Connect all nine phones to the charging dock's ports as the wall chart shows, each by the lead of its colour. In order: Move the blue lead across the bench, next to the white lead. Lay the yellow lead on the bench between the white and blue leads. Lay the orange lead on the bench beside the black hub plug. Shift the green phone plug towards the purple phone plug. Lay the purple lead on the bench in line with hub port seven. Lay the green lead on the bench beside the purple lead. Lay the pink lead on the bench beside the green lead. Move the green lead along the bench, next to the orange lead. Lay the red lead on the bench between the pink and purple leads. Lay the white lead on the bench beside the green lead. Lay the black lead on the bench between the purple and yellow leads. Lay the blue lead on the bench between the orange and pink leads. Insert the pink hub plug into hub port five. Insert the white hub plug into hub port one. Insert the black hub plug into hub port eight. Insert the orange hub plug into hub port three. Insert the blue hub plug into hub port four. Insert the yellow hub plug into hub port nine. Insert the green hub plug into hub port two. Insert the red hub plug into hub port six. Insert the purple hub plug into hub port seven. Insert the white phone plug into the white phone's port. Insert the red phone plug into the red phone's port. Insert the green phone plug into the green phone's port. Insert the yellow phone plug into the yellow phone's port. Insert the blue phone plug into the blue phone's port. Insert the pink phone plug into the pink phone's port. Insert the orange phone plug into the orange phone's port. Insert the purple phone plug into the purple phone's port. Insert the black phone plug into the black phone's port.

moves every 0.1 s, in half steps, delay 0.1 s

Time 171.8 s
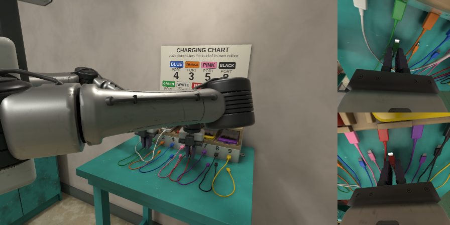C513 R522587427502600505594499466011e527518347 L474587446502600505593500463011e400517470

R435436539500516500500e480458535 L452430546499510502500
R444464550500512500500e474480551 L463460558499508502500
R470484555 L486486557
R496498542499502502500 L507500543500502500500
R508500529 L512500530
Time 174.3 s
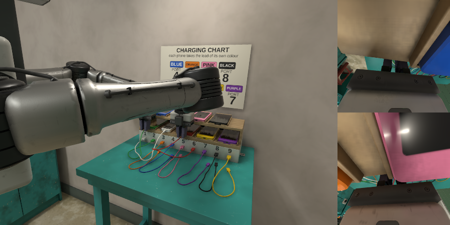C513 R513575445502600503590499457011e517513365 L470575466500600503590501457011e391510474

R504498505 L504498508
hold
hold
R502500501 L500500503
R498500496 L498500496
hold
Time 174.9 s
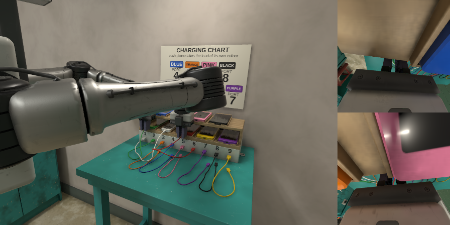C513 R513575445502600504590500457011e518513364 L470575466501600504590501457011e390510474

L498500496
hold
hold
R502500501 L502498501
R504500505500500500510 L504498505500500500510
R504500505500500500509 L504498505500500500509
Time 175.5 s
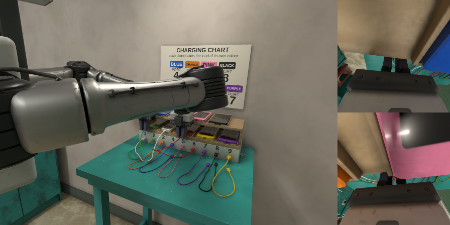C513 R513575445503600504590500457011e518513363 L470575465502600505590501457011e390511474

hold
hold
L500500503
hold
hold
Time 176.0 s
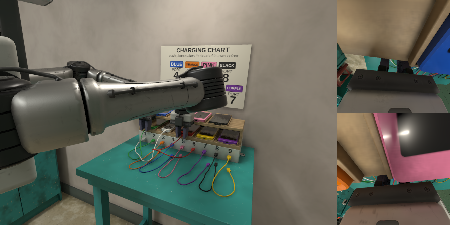C513 R514575446503600504590500457020e518513364 L470575466502600505590501457020e390511474

L500500500
hold
hold
R498490496 L498490496
R499478489500500500480 L499478489500500500480
R509464474e514470475 L512468474
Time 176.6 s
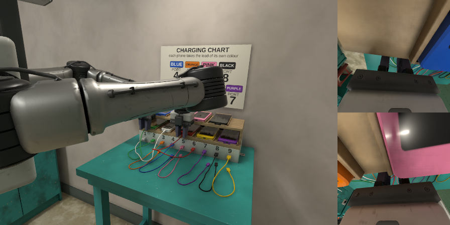C513 R513574445503600504590500457020e518513363 L470574466502600505590501457020e390510474

R524462458500498500500 L532470462
R553474447500494500500 L558480451500502500500
R577496443500492500500 L573494448e573498460
R587506443500492500500 L583504448500502500500e583504450
R587508443500492500500 L586510450
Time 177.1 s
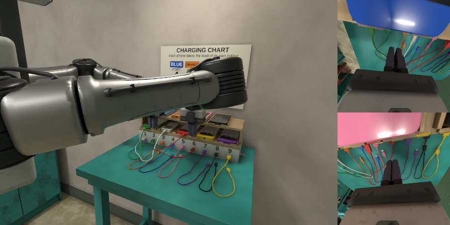C513 R526568433503600505592499461000e524508352 L483569455501600505590501456000e401508469

R587508443500492500500 L586516450500502500500
R588508441500492500500e519506452 L581526454
R585508442500492500500 L566542463501502498500
R584510443500494500500 L548556474
R576526450500496500500 L524566485
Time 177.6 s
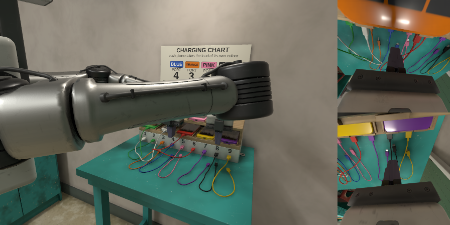C513 R549570418502600505595500468000e530510338 L503576443501600505589501455000e421514453

R564544459500496500500 L506568492500500500524e511538486
R537566475e502532494 L496558495e503526492
R513576490e501534506 L494542488
R500566497e500526507 L491528478
R495552494498498499524 L488522470
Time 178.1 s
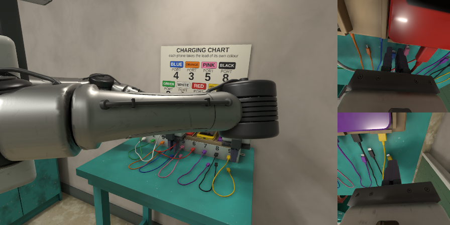C513 R560585410501600505595500470000e532518333 L504591440501600505589501455016e425523448

R488532486500486500500 L487508467
R485522481500474500500 L487504465
R484512478500472500500 L490502470
R485508483500478500500 L493500480
R492504491500488500500 L494500491
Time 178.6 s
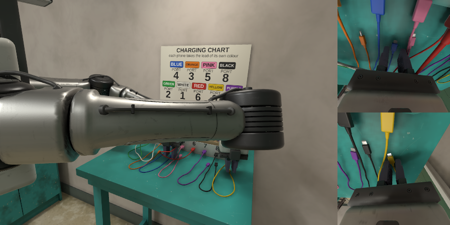C513 R557592406501600505599500487016e533521330 L501593432502600505589501454024e424524450

hold
hold
R500498500500500500500
hold
R500500500
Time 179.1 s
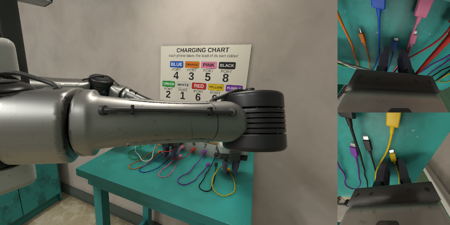C513 R556592405501600505600500490024e533522328 L500593431501600505589501455024e424524450

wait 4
R502504501500496500500
R506508502500494500500
R504510501
R502510501500496500500
hold
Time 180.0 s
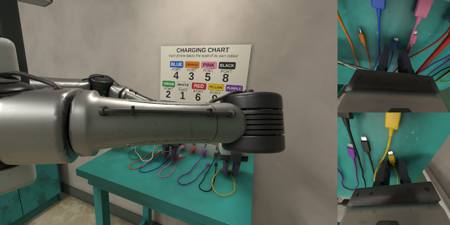C513 R557594405501600505600500493024e533523329 L500593431501600505589501455024e424524450

hold
hold
R500500500500500500476
hold
hold
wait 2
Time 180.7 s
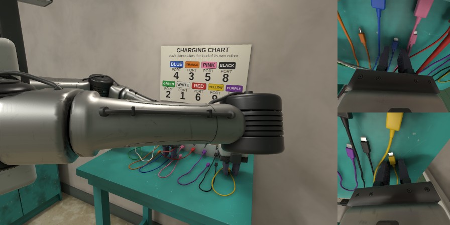C513 R557595406500600505600500494020e533523329 L500593431501600505589501455024e424524450

hold
hold
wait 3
L499504502
L500508503
L500510503500498500500e502498497
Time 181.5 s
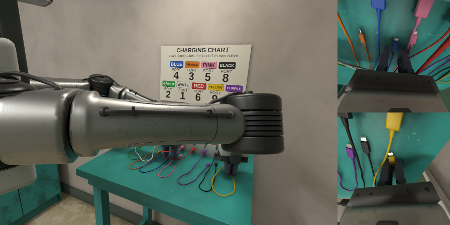C513 R557595406500600505600500494011e533523329 L500593431501600505589501454024e424524450

L499508502
L500506500
L500504500
hold
L500498500500500500476
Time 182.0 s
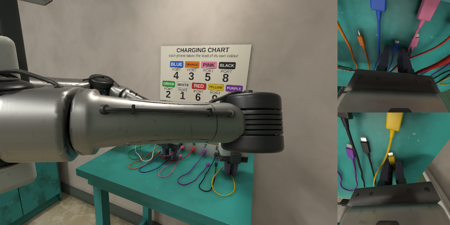C513 R557595406500600505600500494011e533523330 L500595431501600505589501455024e424524449

hold
L500500500
hold
hold
hold
hold
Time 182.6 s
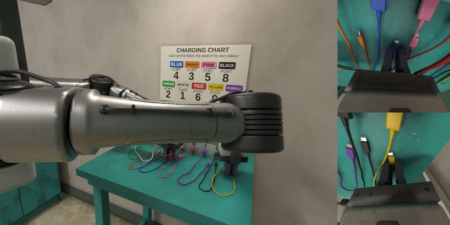C513 R557595406500600505600500494011e533523330 L500595431501600505589501455011e424524449

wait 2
R500490500 L500490500
R500476500500502500500 L500474500
R494462505500506500500 L500450500
R484452511500512500500 L499430502
R471448518500518500500 L495414506
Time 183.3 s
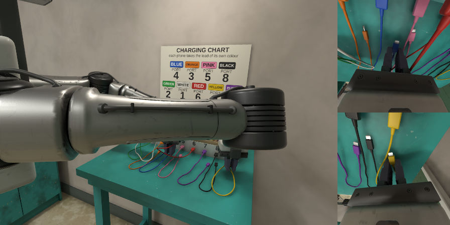C513 R556589406501600505600500491011e533521329 L500587431502600505589501455011e424521450

R461450525500522500500 L486408515500498500500e481444518
R446460534500526500500e494470521 L470416532e467442530
R434466543500528500500e491472531 L452430549e449452544
R428472548500530500500e489478537 L439442559e437460550
R431478550499528502500e486482545 L437448563
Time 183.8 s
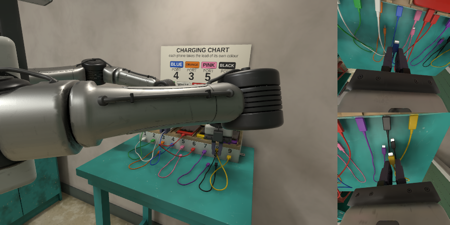C513 R542577415502600505595499469011e532513332 L493566439502600505590500456011e416508457

R449486549499518502500 L442456566500498500500
R467494550500510500500 L449464569
R483500545 L467482566
R494502538 L487498556
R502502527 L504504538
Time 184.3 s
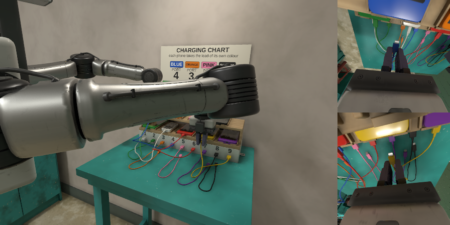C513 R532575427503600504590499457011e528511345 L480557457502600505590500457011e400502468

R507500520 L509502524
R509500514 L509502517
R506500512 L506502515
L504500508
R500500503
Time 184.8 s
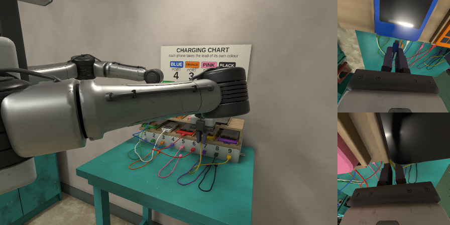C513 R534575432503600504590499457011e526513350 L482558463502600505590500457011e400504468

hold
hold
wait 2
R503500502 L501500506
R507500508 L501500508
R507498513 L503500512
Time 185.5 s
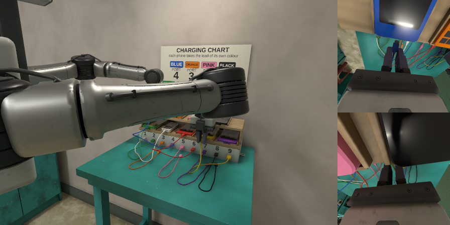C513 R534575432503600504590499457011e525513351 L482558463502600505590500457011e400504468

R506498515 L505500514
R508498516 L508498516
R508496519 L510496520
R512496524503500500500 L512496524
R513496525 L514496528
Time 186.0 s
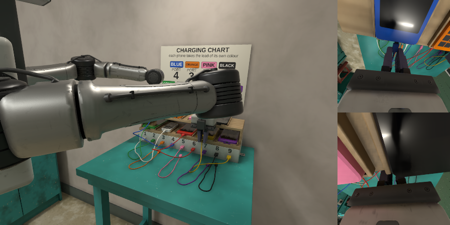C513 R535575434502600503590499457011e524514354 L482558464501600504590501457011e401504468

R512496524 L514496528
R509496517
R506496512 L506498512e500494500
R504498505 L504498505
R502498504 L502500504
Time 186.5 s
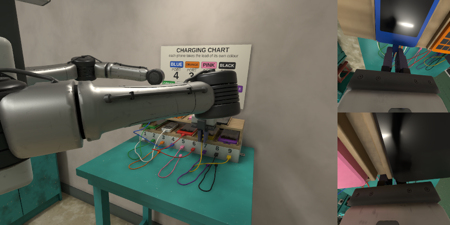C513 R535575435502600504590500457011e523514355 L483558465501600504590501457011e402504467

hold
hold
R500500500 L500500500
R498500496 L498500496
hold
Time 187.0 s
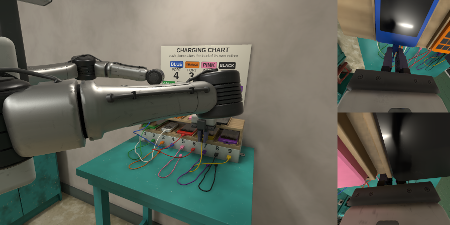C513 R535575435502600504590500457011e524514353 L483558465502600505590500457011e401504468

L498500496
R500500497
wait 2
R502500501 L502500501
R504500505500500500510 L502500504499500502510
R504500505500500500509 L504500505500500500509
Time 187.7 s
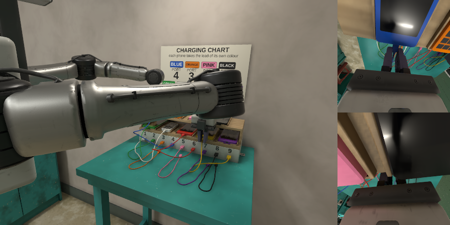C513 R535575435502600505590500457011e524514353 L483558465502600505590500457011e401504468

hold
hold
hold
L499500502
L498500499
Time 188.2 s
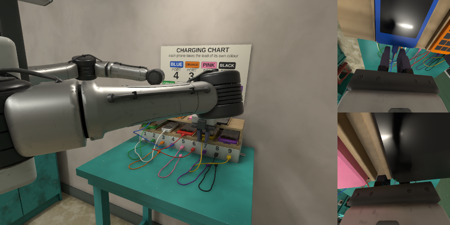C513 R536575435502600505590500457020e524514353 L483558466502600505590500457020e401504468

hold
hold
hold
R498490496e501484496 L498490496
R492480491500500500480e504482488 L494480488499500502500
R480468487500496500500e506474482 L488466473
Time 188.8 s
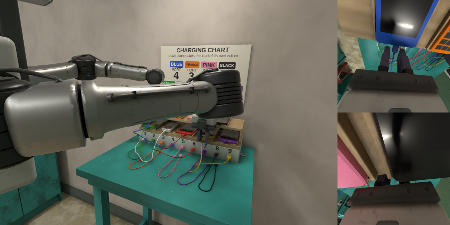C513 R535575435502600505590500457020e524513353 L483557466502600505590500457020e401503468

R463468489500494500500e505474484 L478462456496500502500
R439482504503490500500 L463468436496500502500
R421510518503488500500 L452484425496500502500
R423540522503486500500 L443490433496500502500e465480513
R442562516503486500500 L443488449496500502500e466480512
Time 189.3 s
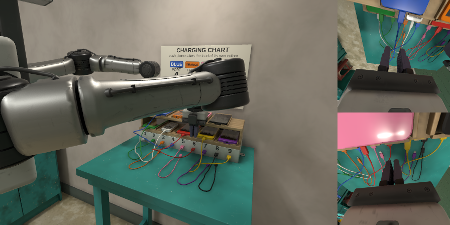C513 R523570435503600507593500463001e525509352 L476549452501600503590500457020e396498469

R470572507 L456488469496500502500e470486510
R489570501501496498500 L473494482
R500560497 L488496493
R498546493500498500524
R488532483 L500500500
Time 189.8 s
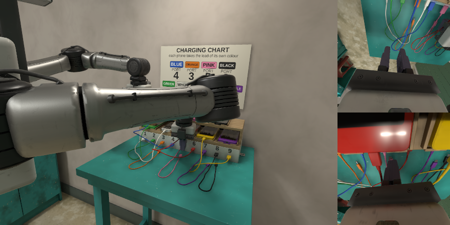C513 R515587437503600508595499470000e523518355 L466547444500600501590500457020e389495472

R479524474500498500500
R478514473500496500500e509496482
R483506479e506492489
R491500488 L500500500
hold
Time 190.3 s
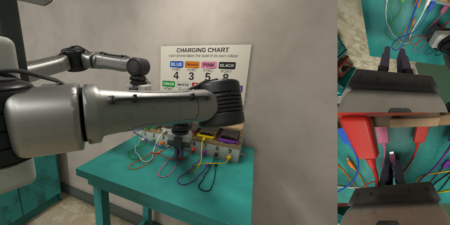C513 R511593431503600508596500472014e525519352 L466547444500600500590500457020e389494472

hold
hold
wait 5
R502504501500500500495
R503508502500502500500
R503510502
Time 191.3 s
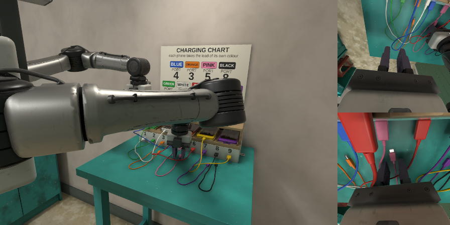C513 R510593431503600508596500472024e525519352 L466547444500600500590500457020e389494472

R502508501
R503506500
hold
hold
R500500500500500500491
